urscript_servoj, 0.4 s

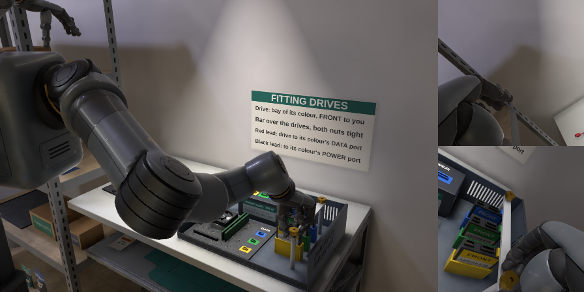R joints -53 55 19 120 27 -45 55, 310 -576 129, 0 1 -100, 78 -62 0, 25, tips 17 25 124, 25 65 125, 6 68 124, -13 40 67. L joints 55 70 -6 136 72 -101 50, 485 188 591, 26 0 -97, -95 20 -26, 96, tips 17 13 122, 29 -106 123, 6 -107 125, -18 -107 121. Torso joints 743. Base. Camera -485 -655 636, 89 30 -34, 31 -95 -3
servoj([-0.9251, 0.9531, 0.3302, 2.0942, 0.4649, -0.7814, 0.9599]) # right
rq_move(188) # right
set_thumb([0.017, 0.025, 0.124]) # right
set_index([0.025, 0.065, 0.125]) # right
set_middle([0.006, 0.068, 0.124]) # right
set_ring([-0.013, 0.040, 0.067]) # right
servoj([0.9580, 1.2179, -0.1052, 2.3731, 1.2551, -1.7549, 0.8786]) # left
rq_move(0) # left
set_thumb([0.017, 0.013, 0.122]) # left
set_index([0.029, -0.106, 0.123]) # left
set_middle([0.006, -0.107, 0.125]) # left
set_ring([-0.018, -0.107, 0.121]) # left
set_torso([0.743])
set_base([0.000, 0.000, 0.0000])

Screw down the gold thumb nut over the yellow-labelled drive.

servoj([-0.7553, 0.8220, 0.2606, 2.1111, 0.2390, -1.1533, 1.3063]) # right
rq_move(219) # right
set_thumb([0.017, 0.033, 0.124]) # right
set_index([0.025, 0.061, 0.124]) # right
set_middle([0.006, 0.066, 0.125]) # right
servoj([0.9552, 1.2194, -0.0988, 2.3786, 1.2583, -1.7574, 0.8812]) # left
set_base([0.000, 0.000, 0.0002])
